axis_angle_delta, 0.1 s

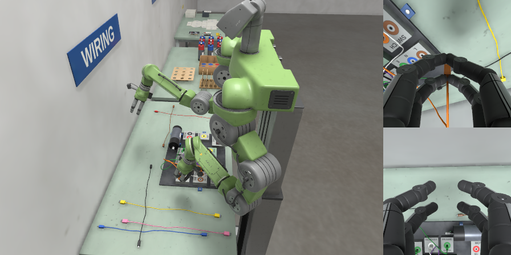R 568 -337 1114, 41 0 -91, 0 -100 0, 30, tips 18 -23 147, 18 23 146, -18 23 147, -18 -23 147. L 275 -8 942, 24 -18 -95, 60 80 0, 0, tips 18 3 145, 18 -6 145, -18 -7 146, -18 8 147. Base. Camera 156 914 1925, 6 -80 -59, -100 -8 0

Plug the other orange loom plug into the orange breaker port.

right position: 0.1 -0.1 -0.1; rotation: 0.98 0.17 0.00 0.1; gripper: 3.0; thumb: 0.0 0.1 0.0; index: 0.0 0.0 0.0; middle: 0.0 0.0 0.0; ring: 0.0 -0.1 0.0
left position: -1.7 -4.4 0.1; rotation: -0.06 -0.01 -1.00 7.5; thumb: 0.0 -3.6 -3.0; index: 0.0 4.8 -4.7; middle: 0.0 5.1 -5.0; ring: 0.0 -5.2 -5.0
base: 0.0 0.0 0.0
